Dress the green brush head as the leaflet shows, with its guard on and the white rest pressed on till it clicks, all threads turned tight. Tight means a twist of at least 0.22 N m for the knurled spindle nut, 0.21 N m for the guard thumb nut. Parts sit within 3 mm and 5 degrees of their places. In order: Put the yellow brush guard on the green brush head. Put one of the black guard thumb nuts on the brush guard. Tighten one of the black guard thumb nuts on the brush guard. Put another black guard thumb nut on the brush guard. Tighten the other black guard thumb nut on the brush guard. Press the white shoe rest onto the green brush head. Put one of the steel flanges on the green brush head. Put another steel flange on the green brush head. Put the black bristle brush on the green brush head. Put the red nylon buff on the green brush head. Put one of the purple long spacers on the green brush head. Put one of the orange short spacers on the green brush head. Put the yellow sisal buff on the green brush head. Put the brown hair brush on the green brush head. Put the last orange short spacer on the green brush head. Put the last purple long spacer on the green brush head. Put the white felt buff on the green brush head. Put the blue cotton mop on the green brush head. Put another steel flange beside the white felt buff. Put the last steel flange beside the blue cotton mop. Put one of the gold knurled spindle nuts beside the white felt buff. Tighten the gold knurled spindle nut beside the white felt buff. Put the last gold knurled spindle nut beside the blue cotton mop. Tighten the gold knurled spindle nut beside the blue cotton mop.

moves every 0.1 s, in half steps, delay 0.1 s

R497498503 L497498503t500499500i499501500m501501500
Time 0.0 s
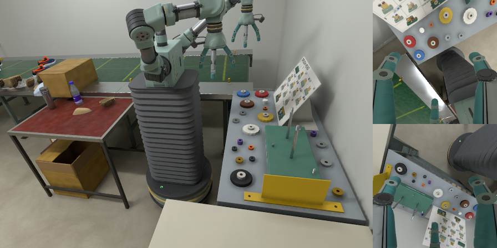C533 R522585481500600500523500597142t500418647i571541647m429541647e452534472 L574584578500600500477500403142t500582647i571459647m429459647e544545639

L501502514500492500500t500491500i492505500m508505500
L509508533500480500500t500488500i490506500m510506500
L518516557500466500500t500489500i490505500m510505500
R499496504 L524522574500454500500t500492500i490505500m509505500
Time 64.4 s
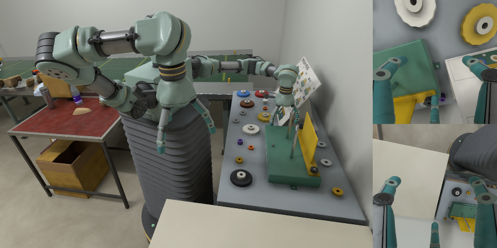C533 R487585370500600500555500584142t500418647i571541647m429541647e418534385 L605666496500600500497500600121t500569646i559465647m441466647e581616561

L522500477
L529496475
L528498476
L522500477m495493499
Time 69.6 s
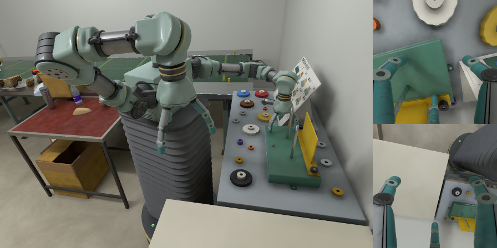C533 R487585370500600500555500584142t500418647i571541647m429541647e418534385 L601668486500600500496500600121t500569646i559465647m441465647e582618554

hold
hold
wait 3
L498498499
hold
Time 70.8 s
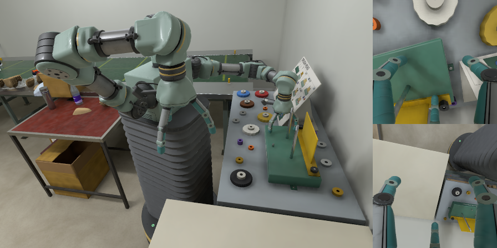C533 R487585370500600500555500584142t500418647i571541647m429541647e418534385 L601668487500600500496500600122t500569646i559465647m440465647e582618554

L537496531
L543496504
L540498486
L532498477
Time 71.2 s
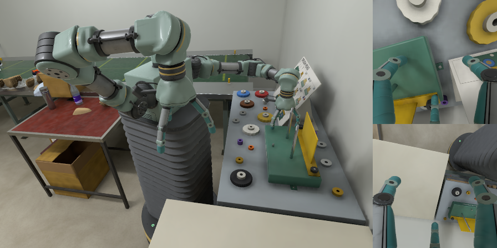C533 R487585371500600500555500584142t500418647i571541647m429541647e418534385 L606668493499600500496500600120t500569646i559465647m443467647e582617558

L522500477m494493498
L510500475m491490498
L500500474m492486498
L491498477m493484498
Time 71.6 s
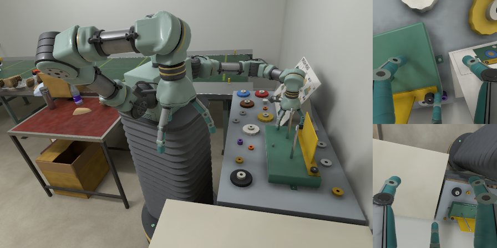C533 R487585371500600500555500584142t500418647i571541647m429541647e419534385 L611668490500600500495500600117t500569646i559465647m443476647e583617554

L484496479m497484498
L477496484m502487499
L471494491m506493500
L461496504m509497501
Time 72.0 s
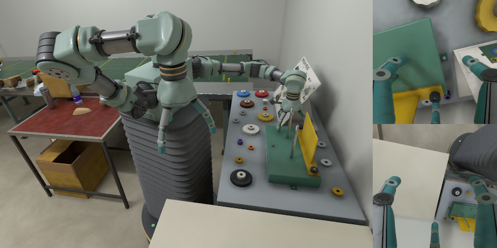C533 R488585370500600500555500584142t500418647i571541647m429541647e418534385 L610669487500600500495500600129t500569646i559465647m430461644e583617551

L454496514m511501502
L459498531m513504503
L471498541m513506503
L501498537m506508502
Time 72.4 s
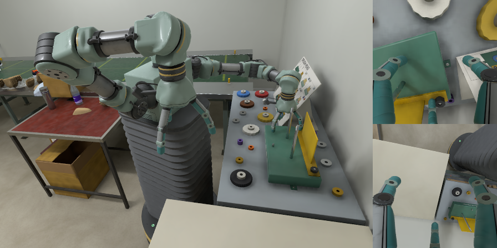C533 R487585370500600500555500584142t500418647i571541647m429541647e418534385 L604668488500600500496500600126t500569646i559465647m439456644e582618555

L526498522m499507501
L541498500m496505501
L541498485
L531498479m496499500
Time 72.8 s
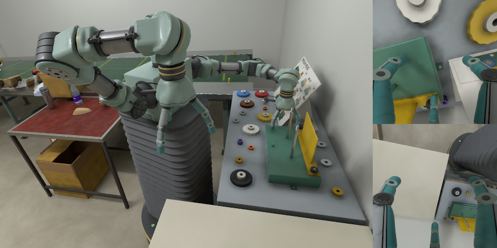C533 R487585371500600500555500584142t500418647i571541647m429541647e418534385 L606668493499600500496500600119t500569646i559465647m444466647e582617558

L522500477m491494498
L510500475m489489497
L500500474m487487497
L493498476m487484497
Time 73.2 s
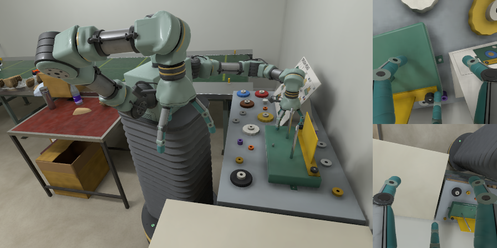C533 R487585371500600500555500584142t500418647i571541647m429541647e419534385 L611668490500600500495500600115t500569646i559465647m445478648e583617554

L485498477m490482497
L478496482m497484497
L471494491m503489499
L462494505m508493501
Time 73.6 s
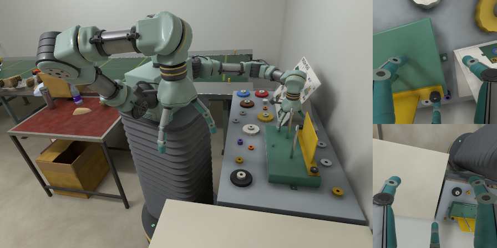C533 R488585370500600500555500584142t500418647i571541647m429541647e418534385 L610669487500600500495500600129t500569646i559465647m428463644e583617551

L456496516m511497502
L459496531m513502503
L470498540m514507504
L498498537m511510504
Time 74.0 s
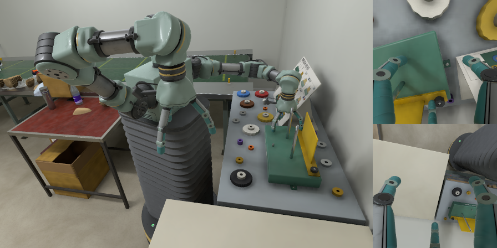C533 R487585370500600500555500584142t500418647i571541647m429541647e418534385 L604668488500600500497500600129t500569646i559465647m435453643e582618555

L525498523m503508502
L541498500m498506501
L541498485
L532498477m494501499
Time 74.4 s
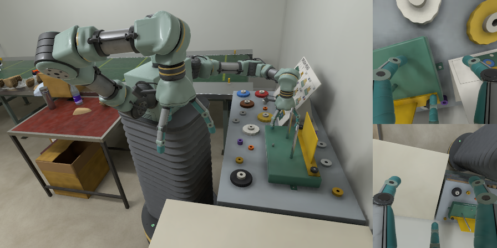C533 R487585371500600500555500584142t500418647i571541647m429541647e418534385 L606668493499600500496500600118t500569646i559465647m446465647e582617558

L522502477m490494498
L510502475m488490498
L502500476m489485497
L492498478m491483497
